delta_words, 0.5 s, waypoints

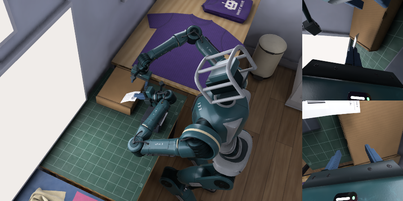R 16 1453 1238, -11 99 5, -92 -12 38, 74. L 4 1408 1107, -81 47 36, 42 88 -20, 0. Base. Camera 1579, 5 79 61, 100 -6 0

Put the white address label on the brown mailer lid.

R left 9 up 4 away 14 tipnear 1 cw 7 tipleft 1 close 7 L left 7 away 4 tipleft 1 open 1 B500500500
